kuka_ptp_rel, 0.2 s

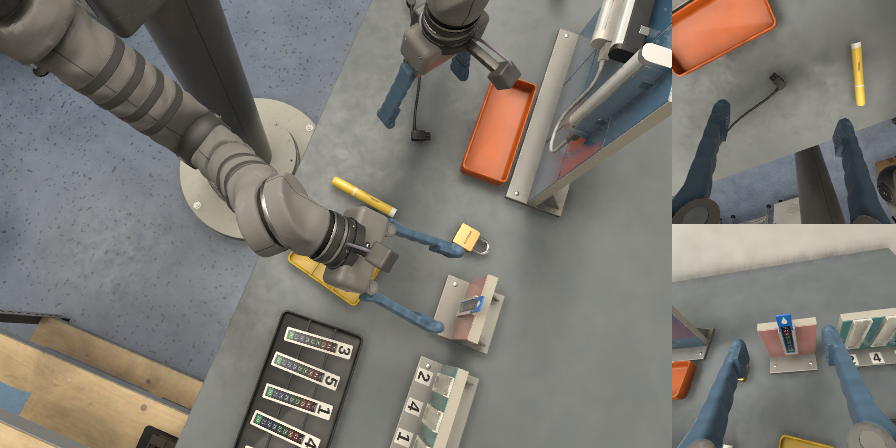R joints 26 -10 8 114 162 99 -53, 671 -173 154, 82 28 -49, 32 -95 0, 90. L joints 91 26 -86 102 130 -115 96, 490 57 149, 0 0 -100, -32 -95 0, 124. Camera 602 -312 792, -14 19 -97, 80 60 0

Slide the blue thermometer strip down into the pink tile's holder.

R: PTP_REL {A1 -0.05, A2 1.46, A3 -0.85, A4 3.54, A5 -1.41, A6 4.27, A7 0.22}
R: GRIP(124.0)
